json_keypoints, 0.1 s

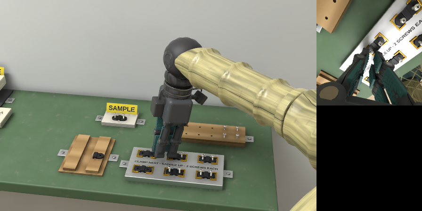R 817 -10 846, -11 13 -99, -77 -63 0, 12. Camera -6 -358 1533, 77 34 -54, 41 -91 0
{"arm": {"points": [830.3, -25.4, 964.7, 829.5, 0.3, 846.4, 804.5, -20.1, 846.5]}}

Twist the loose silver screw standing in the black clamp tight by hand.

{"arm": {"points": [832.6, -24.6, 965.2, 819.6, -1.8, 847.0, 806.1, -31.1, 847.3]}}
